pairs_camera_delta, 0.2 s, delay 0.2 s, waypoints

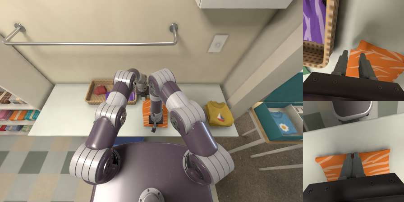R 29 177 907, 0 54 84, -100 0 0, 5. L -65 -26 989, 0 53 85, 100 -5 3, 30. Base. Head 0 57. Camera 875, 0 -54 -84

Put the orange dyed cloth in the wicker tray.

R: position x=+1 y=+1 z=-3 rotation rx=-0.3 ry=+0.3 rz=+0.2 grip=+1 | L: position x=+1 y=-1 z=+0 rotation rx=+0.0 ry=-0.5 rz=-0.6 | base forward=+0 left=-1 turn_left=+0.0
